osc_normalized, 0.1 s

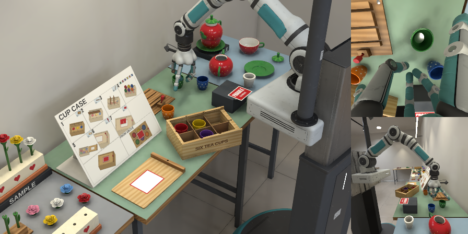R 655 32 87, -1 0 -100, -73 -68 1, 13, tips 0 -15 146, 113 -36 130, 8 12 147, -8 12 146, -113 -36 129. Base. Camera -849 1550 1435, 58 -56 -59, -70 -71 -1

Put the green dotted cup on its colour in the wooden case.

[0.074, -0.050, -0.009, -0.004, 0.000, -0.171, 0.83, 0.000, 0.000, 0.000, 0.000, 0.000, 0.000, 0.000, 0.000, 0.000, 0.000, 0.000, 0.000, 0.000, 0.000, 0.000, 0.000, 0.000, 0.000]
